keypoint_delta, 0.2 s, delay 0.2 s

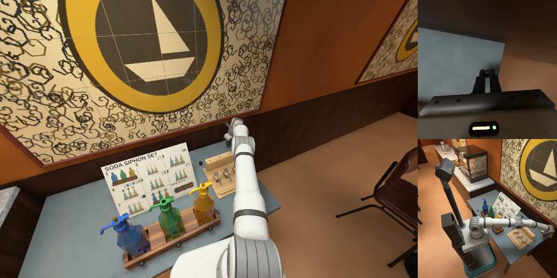R 148 798 885, -16 96 21, 77 -1 64, 9. Base. Camera 1578, 0 65 76, 100 0 0

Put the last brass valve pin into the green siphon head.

R496459491503500503496500497 B500500500
